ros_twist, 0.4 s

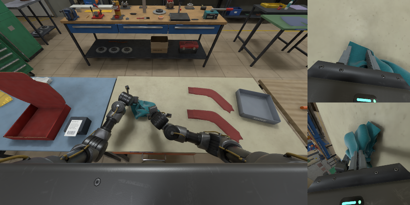R 498 18 912, 66 23 -71, -67 -23 -71, 3. L 642 167 859, 57 -4 -82, -7 -100 0, 44. Base. Head 0 55. Camera 123 0 1562, 57 0 -82, 0 -100 0

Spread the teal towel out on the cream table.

right_twist: {linear: {x: 0.000, y: 0.000, z: 0.000}, angular: {x: 0.00, y: 0.00, z: 0.00}}
right_gripper: {position: 0.000}
left_twist: {linear: {x: 0.000, y: -0.002, z: -0.005}, angular: {x: -0.01, y: 0.00, z: 0.00}}
left_gripper: {position: 0.044}
cmd_vel: {linear: {x: 0.000, y: 0.000}, angular: {z: 0.000}}
head: {pan: 0.00, tilt: 0.00}
